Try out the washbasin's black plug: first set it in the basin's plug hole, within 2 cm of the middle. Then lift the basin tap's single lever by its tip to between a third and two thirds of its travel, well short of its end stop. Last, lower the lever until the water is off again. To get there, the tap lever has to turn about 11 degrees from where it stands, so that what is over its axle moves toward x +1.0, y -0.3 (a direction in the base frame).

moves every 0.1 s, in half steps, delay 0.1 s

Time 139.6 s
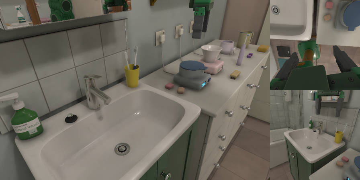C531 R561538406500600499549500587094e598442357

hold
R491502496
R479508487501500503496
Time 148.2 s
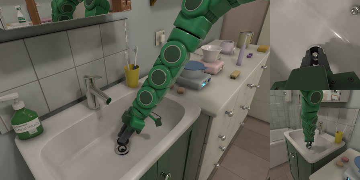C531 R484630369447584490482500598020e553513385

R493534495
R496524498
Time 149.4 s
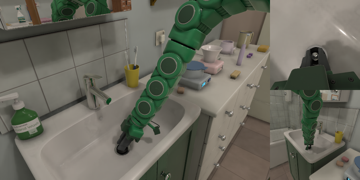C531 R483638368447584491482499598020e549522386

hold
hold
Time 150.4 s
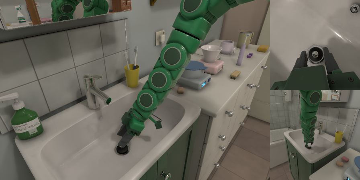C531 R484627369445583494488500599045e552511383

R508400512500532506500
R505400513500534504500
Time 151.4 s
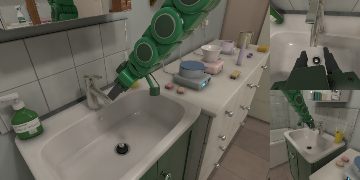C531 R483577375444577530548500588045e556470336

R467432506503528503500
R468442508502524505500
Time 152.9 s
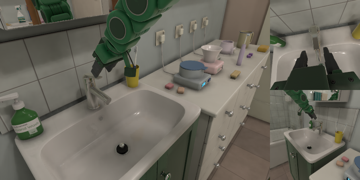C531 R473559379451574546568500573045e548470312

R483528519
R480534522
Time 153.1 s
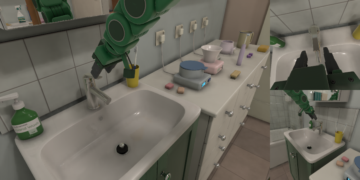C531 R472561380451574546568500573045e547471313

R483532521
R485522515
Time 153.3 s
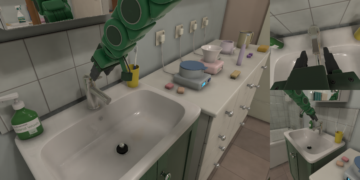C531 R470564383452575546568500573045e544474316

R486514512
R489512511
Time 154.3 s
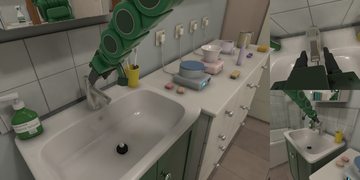C531 R467569386451575546568500573043e540477320

R500498500500500500472
hold
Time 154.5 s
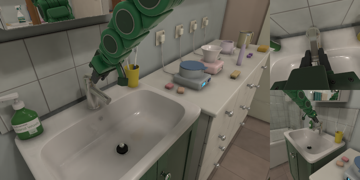C531 R467569386451575546568500573022e540477320

hold
hold
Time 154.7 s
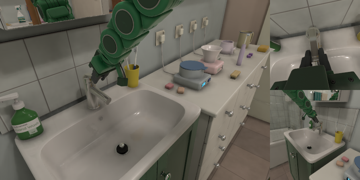C531 R467569386452575546569500572022e540478319

R500498500498498499500
R499496502497498497500
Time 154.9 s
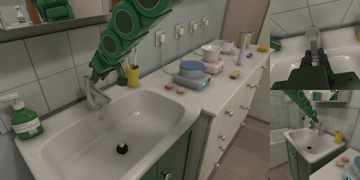C531 R467569386452575546569500572022e540478319

R499494502493498495500
R497492501492498492500
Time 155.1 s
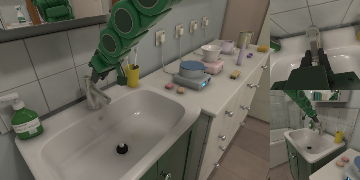C531 R467569386453576545569500572022e540477319

R497492503493498491500
R497490503491498490500
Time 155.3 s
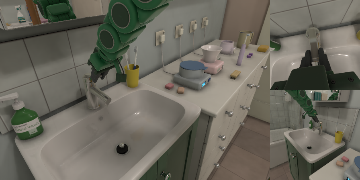C531 R467568386455579543569500572022e539476321

R496490505491498490500
R496492505492498492500
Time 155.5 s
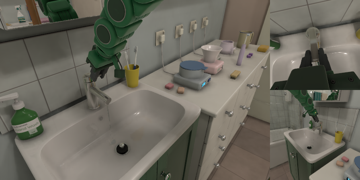C531 R467567386459582540569500572022e539476323

R497494503495498496500
R497496503497498497500
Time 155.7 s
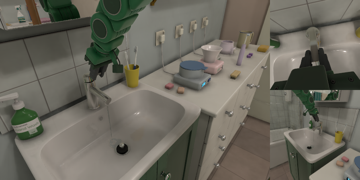C531 R466566387462585537569500572022e538475326

hold
hold
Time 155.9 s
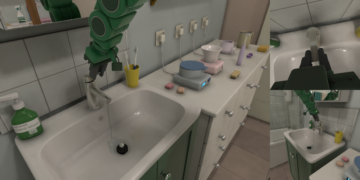C531 R466566387464586535569500572022e538475327

hold
hold
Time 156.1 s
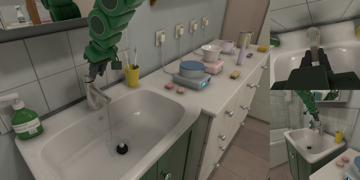C531 R466566387464587535569500572022e537475327

hold
hold
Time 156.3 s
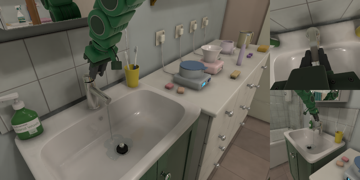C531 R466566387464587535569500572022e537475327

hold
hold
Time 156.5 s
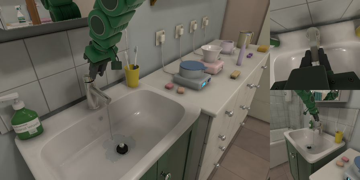C531 R466566387464587535569500572022e537475327

hold
R499502502503498503500
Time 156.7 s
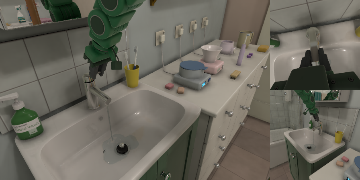C531 R466566387464587535569500572022e537474327

R500502500504498506500
R500506500509498510500
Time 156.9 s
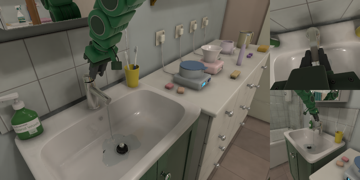C531 R466566387464586535569500572022e538475327

R501508498511498511500
R503510497512498512500
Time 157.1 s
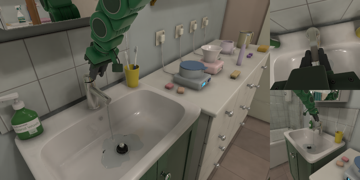C531 R466566387461584538569500572022e538475325

R503512497512498514500
R503514497511498511500
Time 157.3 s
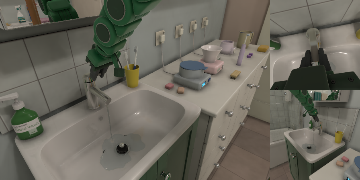C531 R466567387457580542569500572022e539476322

R503512497510498508500
R503510497506498507500
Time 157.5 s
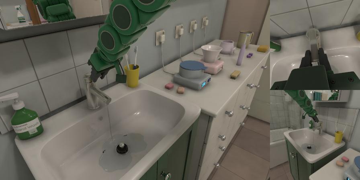C531 R467568386453575546569500572022e540477319

R503506497503498503500
hold
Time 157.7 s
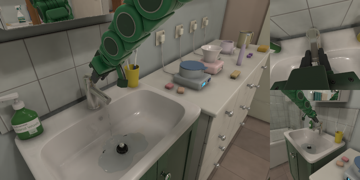C531 R467569386450572548569500572022e540478318

R503504499
hold
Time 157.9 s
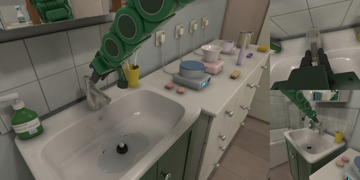C531 R467569386449571548569500572022e540479318

hold
R503506499500498500509
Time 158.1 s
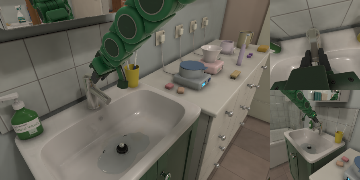C531 R467569386449571548569500572022e540479318

R503506499502498501538
hold
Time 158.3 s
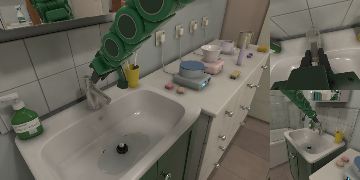C531 R467569386449571548569500572022e540478318

hold
hold
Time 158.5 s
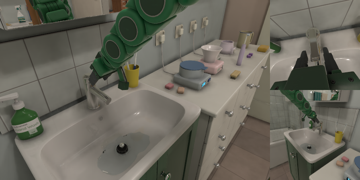C531 R467570386449571549569500573050e540479318

R501498498
R508488490
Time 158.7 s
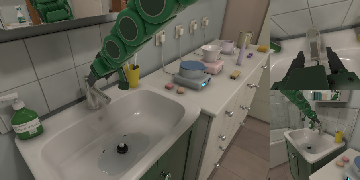C531 R467570386449571549569500573060e540479318

R518474484498500499500
R529452473497500497500
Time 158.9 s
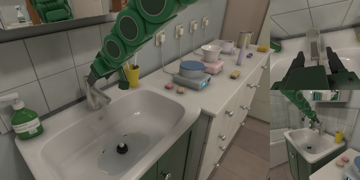C531 R468569385449571549569500573060e541478317

R534436464497500497500
R538434462497500497500
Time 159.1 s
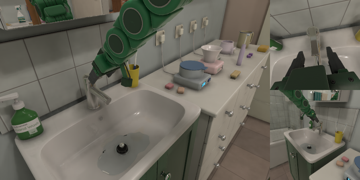C531 R471564382449572548569500573060e545474315

R534442466497500497500
R524452473497500497500
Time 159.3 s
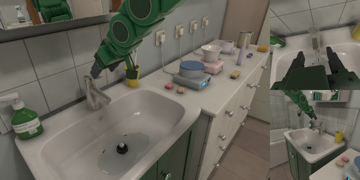C531 R475558378450573547569500573060e550470310

R517470481
R508484490
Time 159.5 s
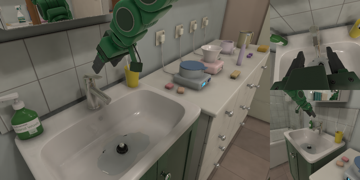C531 R478552375451574546568500573060e554466307

hold
hold
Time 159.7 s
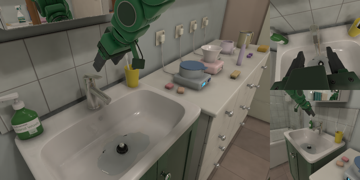C531 R479550374451574546568500573060e556465306

hold
hold
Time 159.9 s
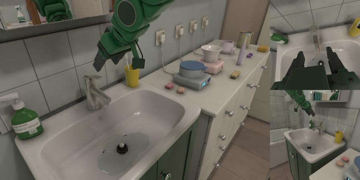C531 R479550374451574546569500573060e556465305

hold
hold
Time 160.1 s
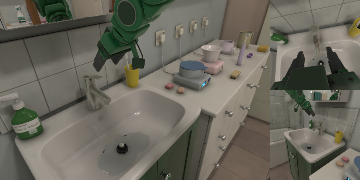C531 R479550374451574546569500573060e556465305

hold
hold
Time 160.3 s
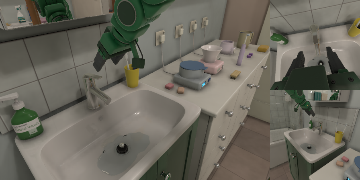C531 R479550374451574546569500573060e556465305

hold
hold
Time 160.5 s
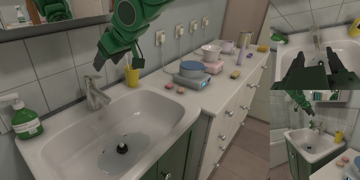C531 R479550374451574546569500573060e556465305

hold
hold
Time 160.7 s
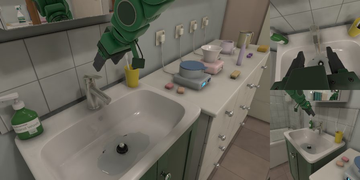C531 R479550374451574546568500573060e556465305

hold
hold
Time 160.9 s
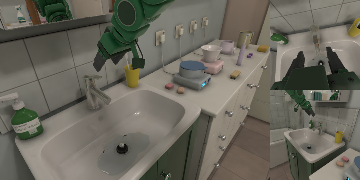C531 R479550374451574546568500573060e556465305

hold
hold
